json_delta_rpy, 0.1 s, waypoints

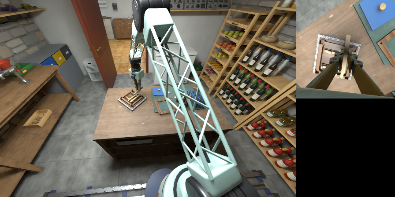R 883 245 989, 0 -2 -100, -63 -78 2, 15. Base. Head -5 47. Camera 60 204 1707, 68 -6 -73, -8 -100 0

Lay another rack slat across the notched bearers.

{"arm": {"position": {"x": -9.0, "y": 72.2, "z": -18.4}, "rotation": {"roll": 0.6, "pitch": -0.1, "yaw": -1.7}, "grip": 0.00}, "base": {"forward": 0.0, "left": -0.2, "turn_left": 0.0}, "head": {"pan": -1.0, "tilt": -0.1}}
